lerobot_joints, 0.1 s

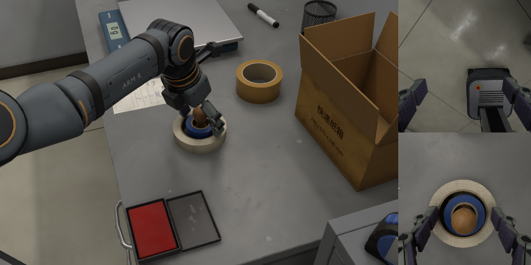R joints 4 42 78 40 -68 8, 498 -497 43, 29 -8 -95, -26 -97 0, 80. L joints 22 0 78 0 -99 0, 532 216 58, 0 0 -100, 0 -100 0, 106. Torso joints 737. Camera -66 -805 641, 62 35 -70, 46 -89 -3
{"right_j1.pos": 4.2, "right_j2.pos": 41.9, "right_j3.pos": 78.2, "right_j4.pos": 39.6, "right_j5.pos": -68.1, "right_j6.pos": 7.7, "right_grip.pos": 76, "left_j1.pos": 21.5, "left_j2.pos": 0.0, "left_j3.pos": 78.0, "left_j4.pos": -0.1, "left_j5.pos": -99.5, "left_j6.pos": 0.0, "left_grip.pos": 100, "t1.pos": 737.3}

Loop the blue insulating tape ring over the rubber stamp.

{"right_j1.pos": 6.4, "right_j2.pos": 42.7, "right_j3.pos": 78.7, "right_j4.pos": 40.4, "right_j5.pos": -73.5, "right_j6.pos": 7.7, "right_grip.pos": 76, "left_j1.pos": 21.5, "left_j2.pos": 0.0, "left_j3.pos": 78.0, "left_j4.pos": 0.0, "left_j5.pos": -99.5, "left_j6.pos": 0.0, "left_grip.pos": 100, "t1.pos": 737.4}
